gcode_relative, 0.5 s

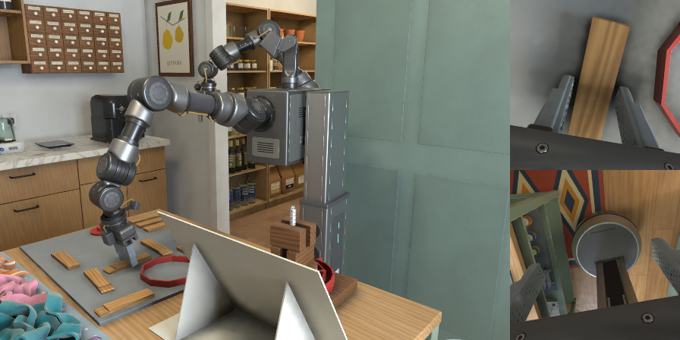R 454 -13 354, 0 0 -100, 0 -100 0, 110. L 165 713 27, -3 -25 -97, -99 13 0, 43. Base. Camera -797 1483 563, 54 -81 -22, -83 -56 0

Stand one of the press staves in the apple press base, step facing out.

T2 G91 G1 X0.1 Y0.6 Z-0.1 A-0.2 B-0.2 C-0.3 S0.0
